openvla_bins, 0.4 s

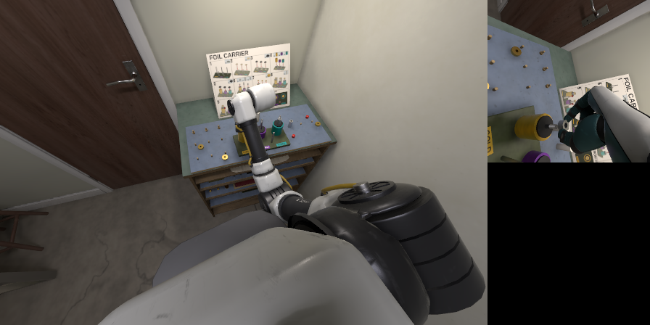R -3 -183 703, 21 22 95, -82 -49 29, 5, tips 16 33 124, 15 61 126, 7 44 66, -10 42 59, -21 41 53. Base. Camera 672, 0 -52 -86

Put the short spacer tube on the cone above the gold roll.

129 130 130 128 128 128 0 128 128 128 128 128 128 128 128 128 128 128 128 128 128 129 128 128 128
